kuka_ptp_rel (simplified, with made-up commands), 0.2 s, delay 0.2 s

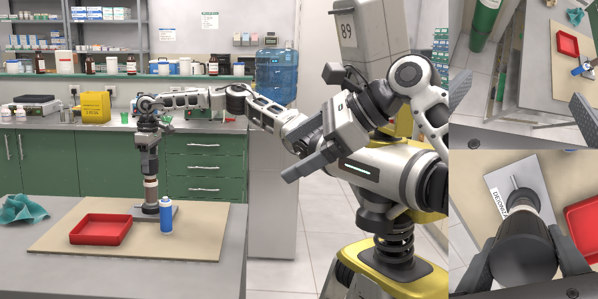R joints -29 111 14 59 -66 86 -162, 378 -631 184, 0 -1 -100, 67 74 -1, 56. L joints 90 49 -36 121 -81 87 44, 384 110 416, 49 -63 -60, -61 -74 28, 110. Torso joints 424. Base. Camera 796 627 603, -47 -84 -27, -88 48 0

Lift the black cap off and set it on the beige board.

R: PTP_REL {A1 11.88, A2 -5.33, A3 -3.17, A4 7.42, A5 -7.31, A6 3.89, A7 12.56}
R: GRIP(46.0)
L: PTP_REL {A1 -0.11, A2 0.08, A3 0.03, A4 -0.01, A5 0.01, A6 -0.05, A7 -0.10}
